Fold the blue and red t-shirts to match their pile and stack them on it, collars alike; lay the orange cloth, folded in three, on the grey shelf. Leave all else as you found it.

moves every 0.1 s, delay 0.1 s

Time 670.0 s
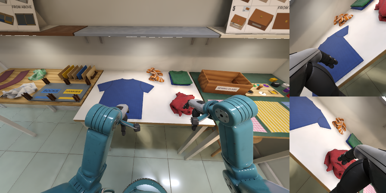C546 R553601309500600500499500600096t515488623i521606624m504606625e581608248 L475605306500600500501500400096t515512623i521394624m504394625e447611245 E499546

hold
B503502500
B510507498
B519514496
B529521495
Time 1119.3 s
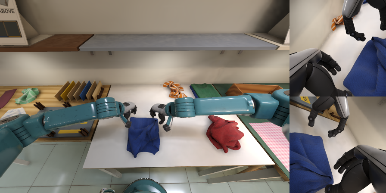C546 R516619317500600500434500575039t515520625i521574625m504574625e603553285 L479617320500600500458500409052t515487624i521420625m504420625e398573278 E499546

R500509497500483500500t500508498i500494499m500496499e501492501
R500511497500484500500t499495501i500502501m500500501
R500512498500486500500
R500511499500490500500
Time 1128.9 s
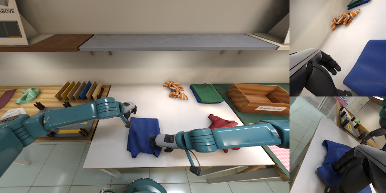C546 R518629283493600503407493537044t515517625i521576625m504576625e614562271 L479618320500600500458500409052t515487624i521420625m504420625e398573278 E499546

R502489502500496500500
R503485503500495500500
R504480504500495500500
R505478505499494500500
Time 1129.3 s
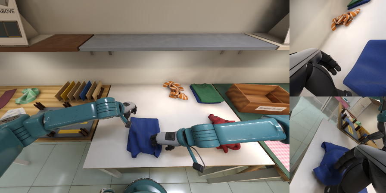C546 R519623284494600503405493531044t515517625i521576625m504576625e615556272 L479618320500600500458500409052t515487624i521420625m504420625e398573278 E499546

R504485504
hold
R500500500500500500500
hold
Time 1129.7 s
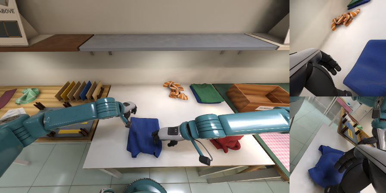C546 R520618285493600502404493527044t515517625i521576625m504576625e616551273 L479618320500600500458500409052t515487624i521420625m504420625e398573278 E499546

R500500501t500498500i500503500m500503500
R499500508500504500500t500496500i500504500m500504500 L501500501
R499500515500509500500 L501500503500499500500
R498500522499514500500 L502501504
R497500527499517499500 L502501505499498500500
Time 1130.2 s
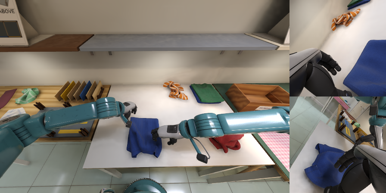C546 R520618290494600502407493536051t515514625i521580625m504580626e615553273 L480618321500600500459500409052t515487624i521420625m504420625e399573279 E499546

R496500530499518499500 L503502505
R495499530499518499500e488504512 L503502505499498501500
R495499528499518498500e486503513 L502503504498498501500
R496499527499519497500e484504513 L502503504498498501500
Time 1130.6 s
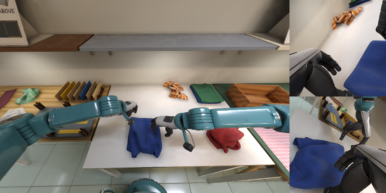C546 R518618302496600501419496559052t515513625i521580625m504580626e610555278 L481618323499600498462498408052t515487624i521420625m504420625e401573280 E499546

R496500525498519497500 L503504504498498501500
R495501524498518497500 L503505503498499501500
R495501524498518497500 L502506503498499501500
R495503523497518496500 L502507503497498501500
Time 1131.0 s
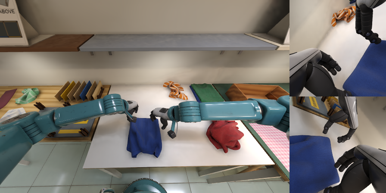C546 R517618313500600498439502579052t515513625i521580625m504580626e602557284 L482620324498600495464495407052t515487624i521420625m504420625e404574282 E499546

R495512521495517496500 L502511503496498501500
R494521519494516496500 L503514502495499501500
R496522514495512497500 L502514501496499501500
R497516508497508498500 L501510501497499501500
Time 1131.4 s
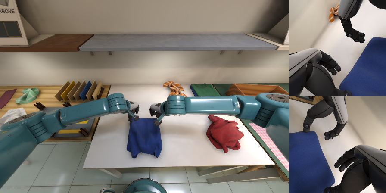C546 R515624322504599489460512591052t515513625i521580625m504580626e592561289 L483625325496599489466488407052t515487624i521420625m504420625e407576282 E499546

R499509504498504499500 L501505500
Re498498502
hold
hold
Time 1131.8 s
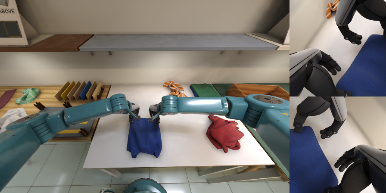C546 R514627323505599487465514593052t515513625i521580625m504580626e591562290 L483627325496599487467486407052t515487624i521420625m504420625e408576282 E499546

R500502500 L499502501
R500504501 L500505501
R500507501 L500508500
R500509501 L500509499
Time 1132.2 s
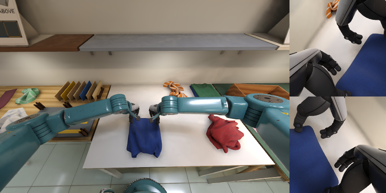C546 R514629323505599487465514593052t515513625i521580625m504580626e590563289 L483629326496599487467486407052t515487624i521420625m504420625e408577282 E499546

R500510501 L500510500
R500510501 L500509500
R500508501 L500508500
R500506500 L500506500e500499501
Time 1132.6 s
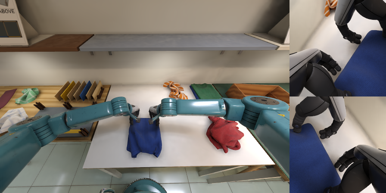C546 R514633324505599487465514593052t515513625i521580625m504580626e590565289 L483633325496599487467486407052t515487624i521420625m504420625e409578281 E499546

hold
R500501500
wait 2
R500500499t500506500i500495501m500495500 L499500499t500494500i500505500m500505500
R501500498 L499500498
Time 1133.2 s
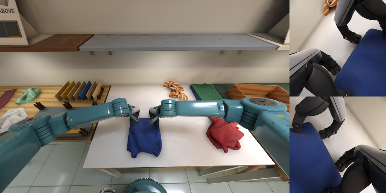C546 R514634324505599487465514593052t515513625i521580625m504580626e590565289 L483634325496599487467486407052t515487624i521420625m504420625e408578281 E499546

R501500498t500506500i500495500m500495500 L499500498i500505500m500505500
R501500498t500505500i500493500m500495500 L499500498t500495500i500505500m500505500
R501500497t500505500i500493500m500495500 L499500498i500505500m500505500
R501500497t500505500i500494500m500495500 L499500497t500496500i500505500m500505500
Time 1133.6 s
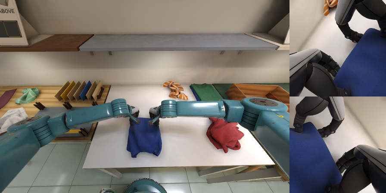C546 R515634323505599487465514593038t515520625i521573626m504573626e590565288 L482634324496599487467486407039t515481625i521427625m504426625e408578281 E499546

R501501497t500505500i500493500m500495500 L500500497t500496500i500505500m500505500
R501501498t500505500i500493500m500495500 L500501497t500495500i500505500m500505500
R501500498t500506500i500493500m500495500 L499501497t500495500i500505500m500505500
R501500498t500506500i500493500m500494500 Lt500495500i500505500m500505500
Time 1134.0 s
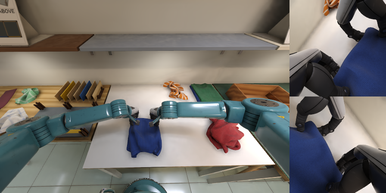C546 R515634322505599487465514593026t515525625i521565626m504567626e591565288 L482634323496599487467486407029t516476625i521432625m504433625e407578281 E499546

R501500497t500506499i500492499m500494499 L499500498t500495500i500505500m500505500
R501500497t500506499i500492499m500494499 L499500497t499495500i500505500m500505500
R501500498t500506499i500492499m500495500 L499500497t499494500i500506500m500505500
R501500498i500494500m500496501 L499500498t499494500i500506500m500505500
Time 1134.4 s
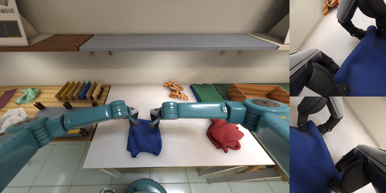C546 R515634320505599487465514593014t515530625i521557626m504561625e591565288 L482634322496599487467486407018t515471625i521438626m504438625e406578280 E499546

R501501498t500505500i500493499m500496500 L499501498t500494500i500506500m500505500
R501501497t500506500i500492499m500494500 L499501498t500493500i500507500m500505500
Rm500494499 L499500498t500493499i500508499m500506500
Rt500502499i499497499m500494500 Lt500492499i500509499m500506500
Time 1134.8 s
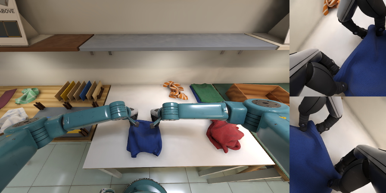C546 R516634320505599487465514593009t515532625i522554627m504556626e592566287 L482634321496599487467486407010t515467626i521442627m504443626e406578280 E499546

Rm500493499 Lt500496499i500509498m500507499
L499501500i500504499m500507499
Rt500505499i500496499m500498499 Lt500493498i500506498m500503498
R501500500t501517495i499489496m500496497 Lt501481494i499513495m500505496
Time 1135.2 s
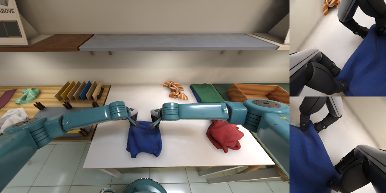C546 R516634319505599487465514593008t516530625i521554626m504551626e592566287 L481634321496599487467486407006t516468626i522446627m504448627e406578280 E499546

Rt502528490i498481492m501493495 Lt502470488i498520491m501509494
Rt503535485i497477489m501489494 Lt503463483i496525488m501512493
Lm501512494
Lt504465484
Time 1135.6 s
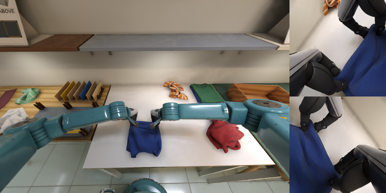C546 R516634319505599487465514593004t516533625i523552626m504552626e592566287 L481634321496599487467486407002t515465625i522448626m504448626e406578280 E499546

Ri496478489 Li497523489
hold
Rm501488494
Ri497477489
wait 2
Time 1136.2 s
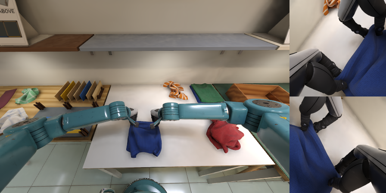C546 R516634320505599487465514593004t516533625i522551626m508552626e592566287 L481633321496599487467486407002t515465625i522448626m503448626e406578280 E499546

hold
Rt503534485
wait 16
R500495499501500500500 L500495499501500500500
R500488497502500501500 L499487497502500500500
R501480497503500501500 L499479496503500499500
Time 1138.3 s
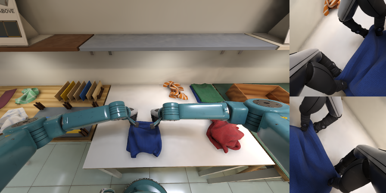C546 R516631319504599488465513593003t516533625i522552626m508552626e593565287 L481631320496599488467487407002t515465625i522448626m503448626e405578280 E499546

R501475497504500502500e507488501 L500475497504500498500
R500474498505500502500e507487501 L499473497505500498500
R500474499506500502500e507489499 L499472498506501498500
R500473499507499503500e508490498 L500472499507501498500
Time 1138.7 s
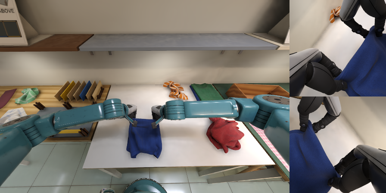C546 R516620318502600496465505594003t516534625i522552626m508552626e596560287 L481620319499600496466495406002t515465625i522448626m503448626e402575280 E499546

R501473499508499503500 L500473498508501498500
R501474500508499503500m497487493 L499473498508501497500
R501473500508498503500 L499472499509502496500
R501473500509498503500 L499473498509502497500
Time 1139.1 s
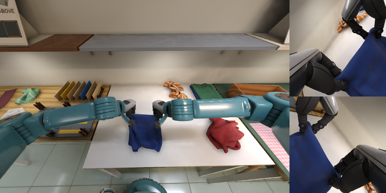C546 R516608318497600508463492593003t516534625i522552626m506553626e600557286 L481608319503600508464509407002t515465625i522448626m503448626e399572279 E499546

R501474500510499504500 L499473498509501497500e492490499
R501474502510499504500i496476488 L499473501510501496500e492490499
R501474505509499504500 L499473504510501496500
R500476508509500504500 L499475507509500496500
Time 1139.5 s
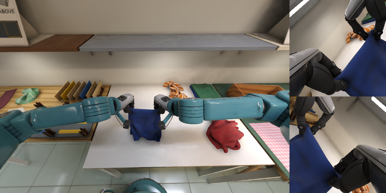C546 R516597320491597522463476590003t515534624i522552626m505553626e603554284 L481596320509597522464524410002t515465625i522448626m503448626e396568279 E499546

R501477511509500504500 L499476510509500497500
R501478513509500504500e505492498 L499476512510500497500
R501478514510500504500 L499477514510500496500
R500479516510500504500 L499479516510500495500
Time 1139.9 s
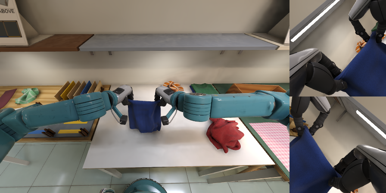C546 R516587326486592535465462585003t515534624i522552626m505553627e605551283 L481585326514592535466538414002t515465625i522448626m503448626e394566279 E499546

R501481517510500504500 L499481517511500496500
R501483519511500505500 L499483518511500496500
R501486519510500505500 L499485519510500496500
R500489517508500503500 L499489517508500497500e497498498
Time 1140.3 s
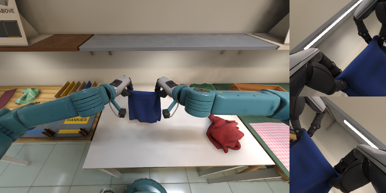C546 R516579334480585549468447579003t515534624i522552626m505553627e607552282 L481577334519585549469553421002t515464625i522448626m503448626e393566278 E499546

R500493512506500502500 L499494512506500498500
R500497506 L499497506
hold
hold
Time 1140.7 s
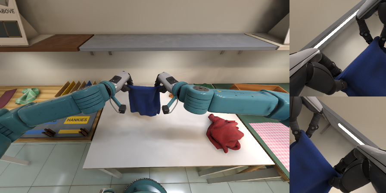C546 R516577338479582553469443576003t515534624i522552626m505553627e607552282 L481576337521582553469557424002t515464625i522448626m503448626e393566278 E499546

L500500500
hold
hold
hold
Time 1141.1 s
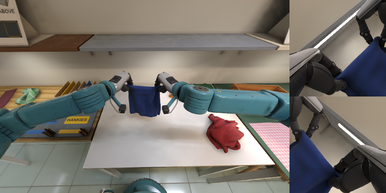C546 R516577338479582553469443576003t515534624i522552626m505553627e607552282 L481576337521582553470557424002t515464625i522448626m503448626e393566278 E499546

hold
hold
B500495500
B500487500
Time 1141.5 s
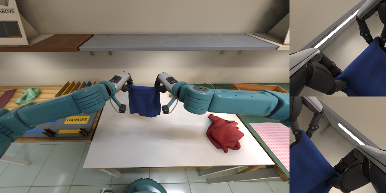C546 R516577338479582553469443576003t515534624i522552626m505553627e607552282 L481576337521582553470557424002t515464625i522448626m503448626e393566278 E499546

B499478500
B499470500
B499462500
B499455500
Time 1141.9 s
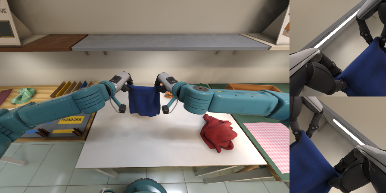C546 R516577338479582553469443576003t515534624i522552626m505553627e607552282 L481576337521582553470557424002t515464625i522448626m503448626e393566278 E499546

B499448500
B499443500
B499439501
B499436501
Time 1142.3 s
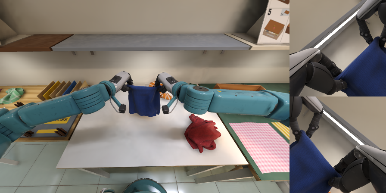C546 R516577338479582553469443576003t515534624i522552626m505553627e607552282 L481576337521582553470557424002t515464625i522448626m503448626e393566278 E499546

B498434500
B498433500
B499433500
B499435500
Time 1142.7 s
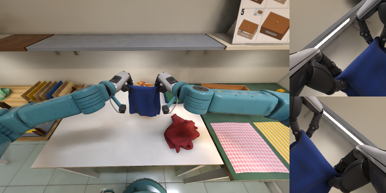C546 R516577338479582553469443576003t515534624i522552626m505553627e607552282 L481576337521582553470557424002t515464625i522448626m503448626e393566278 E499546

B498438500
B498442500
B499446500
B499452500
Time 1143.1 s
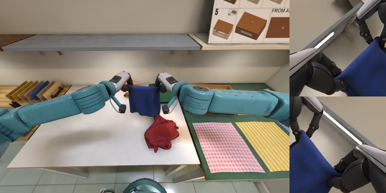C546 R516577338479582553469443576003t515534624i522552626m505553627e606552282 L481576337521582553470557424002t515464625i522448626m503448626e393566278 E499546

R500500501 B499459500
B500467500
B500475501
B500484501
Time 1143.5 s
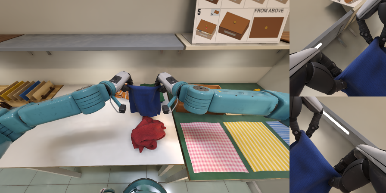C546 R516577338478582553469443576003t515534624i522552626m505553627e606552282 L481576337520582553469557424002t515464625i522448626m503448626e392566278 E499546

B500493500
hold
hold
hold
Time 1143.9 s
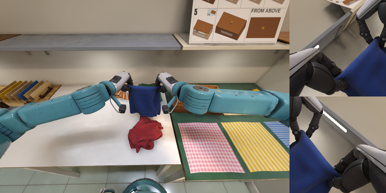C546 R516577338479582553469443576003t515534624i522552626m505553627e607552282 L481576337521582553470557424002t515464625i522448626m503448626e393566278 E499546

hold
hold
hold
R500500500 L500500500
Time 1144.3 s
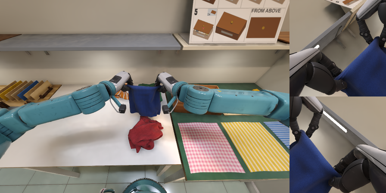C546 R516577338479582553469443576003t515534624i522552626m505553627e607552282 L481576337521582553470557424002t515464625i522448626m503448626e393566278 E499546

hold
hold
hold
hold
hold
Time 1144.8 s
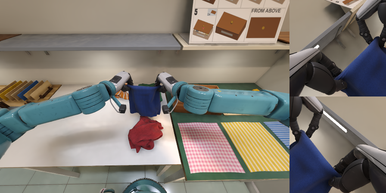C546 R516577338479582553469443576003t515534624i522552626m505553627e607552282 L481576337521582553470557424002t515464625i522448626m503448626e393566278 E499546

hold
hold
hold
R502500506501500501500 L502500506501500499500
R505500513503501501500 L504500513503500499500
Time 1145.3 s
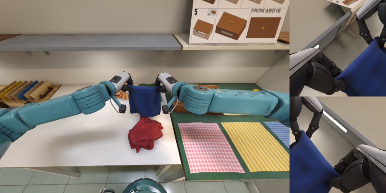C546 R516577338478582553469443576003t515534624i522552626m505553627e607553282 L481576338521582553470557424002t515464625i522448626m503448626e393566278 E499546

R507500520505501502500 L506499520505499498500
R508500525506501503500 L507499525506499498500
R509500527506501503500 L507500527506499497500
R508500527506501502500 L507500528506499497500
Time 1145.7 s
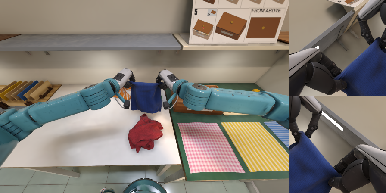C546 R519577347477578559472437572003t515534624i522552626m505553627e607555280 L484575347522578559472563428002t515464625i522448626m503448626e398569280 E499546

R507499528506501502500e498503501 L506500528506499498500e511504506
R507500528506501503500e497503502 L506500527506500498500e511502506
R506500528505501503500 L505500528506500498500e512503506
R505501528505501502500 L504501528505499498500
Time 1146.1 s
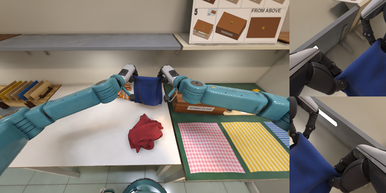C546 R522577359476572565475430567003t515534624i522552626m505553627e606557281 L487575359524572565475570433002t515464625i522448626m503447626e403570283 E499546

R505500528505501501500 L504500528504499498500
R505500528504501502500 L504501529504499498500
R504500529504501502500 L503500529505499498500
R503501529504501502500 L503501528504499499500
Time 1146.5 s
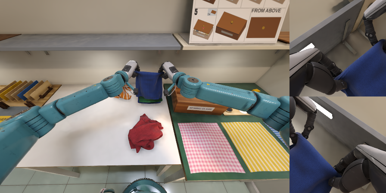C546 R524577371475567570478426563003t515534624i522552626m505553627e602560283 L489576372525567570478574437002t515464625i522448626m503447626e410572286 E499546

R503500529504501502500e487505507 L503501528504500499500e517499507
R504501528504501501500e486504507 L503501529504500498500e518499507
R503501529504501501500e484506508 L502501529504499498500e520500507
R502502529503501501500 L502501528504499499500
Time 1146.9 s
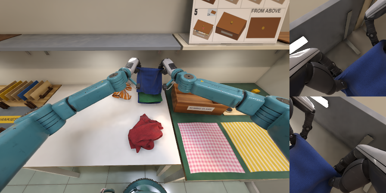C546 R525578384475563574480422559003t515534624i522552626m505553627e596562287 L490576384526563573480578440002t515464625i522448626m503447626e418572289 E499546

R502501529503500501500 L502501529503499499500
R502500529503500501500 L501500529503499499500
R501501529503501501500 L501501529503499499500
R500501528503501501500 L500501528503499499500
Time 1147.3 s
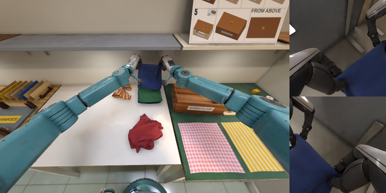C546 R526578397475560576481420556003t515535624i522552626m505553627e587565290 L491576397525559576481580444002t515464625i522448626m503447626e429571292 E499546

R500501522 L500501522
R500501515501501501500 L500501515
R500500507 L500501507
hold
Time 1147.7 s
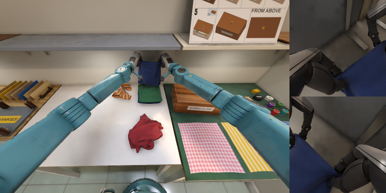C546 R526579405475558578482418555003t515535624i522552626m505553627e578568292 L492577405525558578482582445002t515464625i522448626m503447626e438570293 E499546

L499500500
hold
hold
hold
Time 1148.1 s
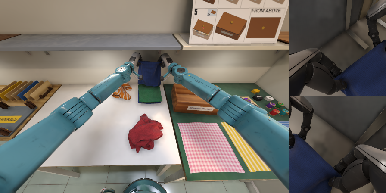C546 R526579405475558578482418555003t515535624i522552626m505553627e578568292 L492577405525558578482582445002t515464625i522448626m503447626e438570293 E499546

hold
hold
hold
hold
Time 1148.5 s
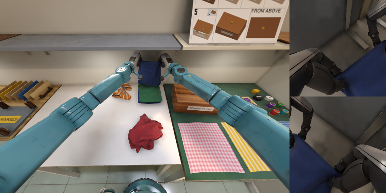C546 R526579405475558578482418555003t515535624i522552626m505553627e578568292 L492577405525558578482582445002t515464625i522448626m503447626e438570293 E499546

hold
hold
hold
hold
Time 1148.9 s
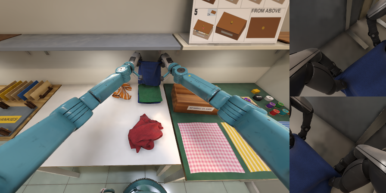C546 R526579405475558578482418555003t515535624i522552626m505553627e578568292 L492577405525558578482582445002t515464625i522448626m503447626e438570293 E499546

hold
hold
hold
hold
